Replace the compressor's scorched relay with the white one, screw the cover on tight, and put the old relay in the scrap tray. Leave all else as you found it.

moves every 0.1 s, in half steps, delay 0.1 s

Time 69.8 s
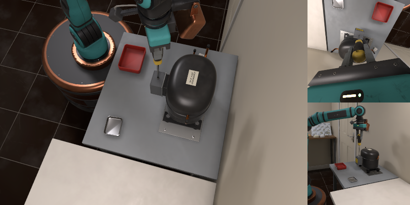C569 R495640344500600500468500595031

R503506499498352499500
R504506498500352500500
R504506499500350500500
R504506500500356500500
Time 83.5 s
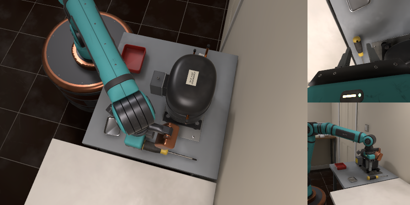C569 R483690300503600499529500596041

R494406635490546476495
R512416641487552473500
R527422644485554472495
R537432642483554473500
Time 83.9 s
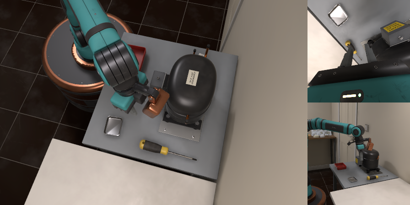C569 R482676320514599491552500586031

R560456628483550478495
R579482608484542482500
R577512574489528488495
R558530543493516493500
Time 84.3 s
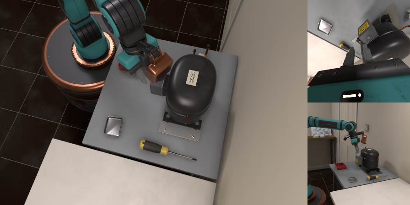C569 R493670341521595476574501567021

R531526520
R513516509500502497500
hold
hold
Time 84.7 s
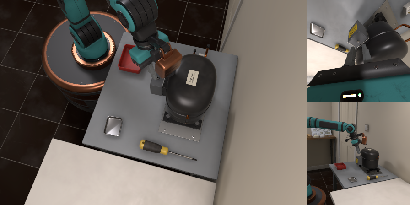C569 R497673344522594474576500565021

hold
R497512503
R497526503
R497536503
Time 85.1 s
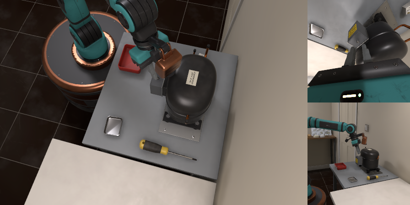C569 R497674344522594474576500565021

R499536502
R499524502
hold
hold
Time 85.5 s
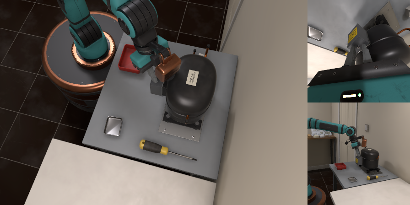C569 R497680344522594474576500565021

hold
R499496502499500502495
hold
R499498502499500502495
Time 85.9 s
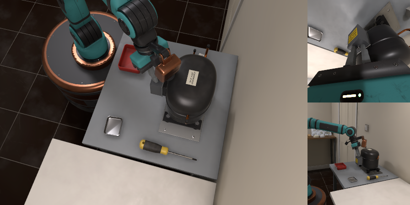C569 R497680344522594474576500565016

hold
R499498502500500500497
hold
R499496502500500500497
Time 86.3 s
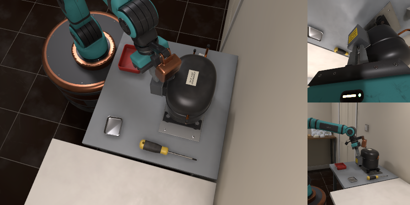C569 R497680344522594474576501565009

hold
R499498502
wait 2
R499498502500476500500
R499496502500452500500
R500496503501424499500
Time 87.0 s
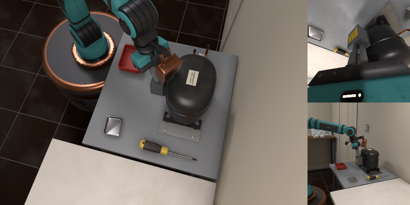C569 R497680344523594475572501569008

R500496503501408499500
R501496504502398499500
R500494504499396498500
R500490504499408498500
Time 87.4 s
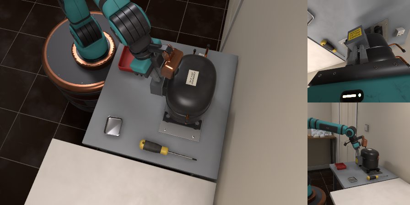C569 R497680344532594490531500595008

R499482504500424498500
R498472502500452500500
R500464502
R500468502
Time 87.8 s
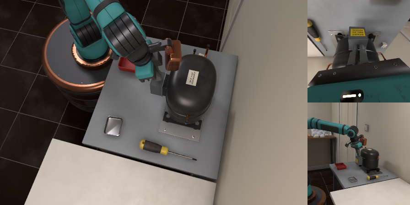C569 R497678344534594502493500600008

hold
hold
hold
hold
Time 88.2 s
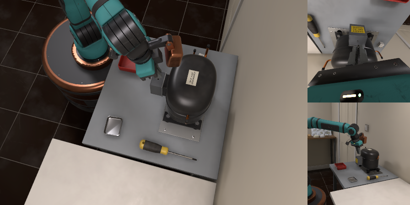C569 R497674344534594503490500599008

R481494488500504500500
R463488472500508500500
R433484449500516500500
R411484434500522500500
R397502421500526500500
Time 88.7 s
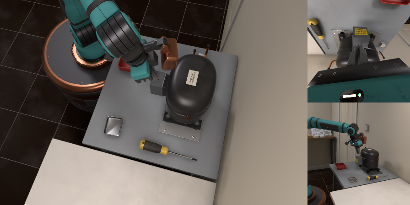C569 R493673341534594502493500600008

R391524417500526500500
R396556419500526500500
R401580426498524502500
R411600434498522502500
